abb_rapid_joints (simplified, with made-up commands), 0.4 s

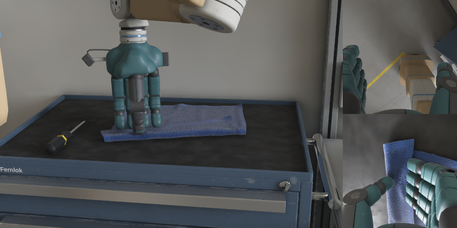R joints -4 61 91 64 -93 29, 335 -566 38, -11 6 -99, 86 -49 -13, 28, tips 0 -28 180, 43 25 183, 14 25 183, -14 25 183, -43 25 183. L joints 49 13 57 15 -104 97, 653 241 98, 0 0 -100, 0 -100 0, 156, tips 0 97 180, 43 -93 183, 14 -93 183, -14 -93 183, -43 -93 183. Torso joints 728. Camera -586 -41 407, 79 -53 -32, -56 -82 -3
T_ROB_R: MoveAbsJ [-3.8,60.8,91.3,63.9,-93.2,29.4], v10, fine, tool0;
T_ROB_R: g_MoveTo 27.9;
T_ROB_R: Set_thumb [0.0,-28.5,180.1];
T_ROB_R: Set_index [42.7,25.2,183.3];
T_ROB_R: Set_middle [14.2,25.2,183.3];
T_ROB_R: Set_ring [-14.2,25.2,183.3];
T_ROB_R: Set_little [-42.7,25.2,183.3];
T_ROB_L: MoveAbsJ [49.3,12.9,56.7,14.9,-104.4,97.2], v10, fine, tool0;
T_ROB_L: g_MoveTo 156.4;
T_ROB_L: Set_thumb [0.0,96.6,180.2];
T_ROB_L: Set_index [42.7,-93.4,183.4];
T_ROB_L: Set_middle [14.2,-93.4,183.4];
T_ROB_L: Set_ring [-14.2,-93.4,183.4];
T_ROB_L: Set_little [-42.7,-93.4,183.4];
Set_torso [728.5];

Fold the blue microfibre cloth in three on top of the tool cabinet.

T_ROB_R: MoveAbsJ [-10.5,63.7,98.7,62.2,-83.8,34.2], v80, fine, tool0;
T_ROB_R: g_MoveTo 0.0;
T_ROB_R: Set_thumb [0.0,-3.8,170.8];
T_ROB_R: Set_index [42.7,12.6,179.3];
T_ROB_R: Set_middle [14.2,12.6,179.3];
T_ROB_R: Set_ring [-14.2,12.6,179.3];
T_ROB_R: Set_little [-42.7,12.6,179.3];
T_ROB_L: MoveAbsJ [49.3,13.0,56.8,14.9,-104.5,97.2], v10, fine, tool0;
